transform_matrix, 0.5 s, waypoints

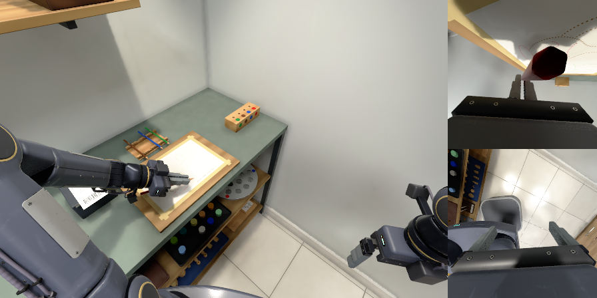R 241 -270 165, 0 0 -100, 0 -100 0, 110. L 435 228 62, 48 -68 -55, 81 58 0, 6. Base. Camera 51 17 627, 69 14 -71, 20 -98 0
right matrix: 1.000 0.000 -0.002 0.241 0.000 -1.000 -0.001 -0.270 -0.002 0.001 -1.000 0.165; gripper: 0.110
left matrix: -0.321 0.814 0.483 0.435 0.449 0.580 -0.680 0.228 -0.834 -0.001 -0.552 0.062; gripper: 0.006
base: 0.000 0.000 0.000

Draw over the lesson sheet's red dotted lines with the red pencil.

right matrix: 1.000 0.000 -0.001 0.241 0.000 -1.000 0.000 -0.270 -0.001 0.000 -1.000 0.165
left matrix: -0.259 0.949 0.178 0.427 0.792 0.314 -0.524 0.235 -0.554 0.006 -0.833 0.075; gripper: 0.000
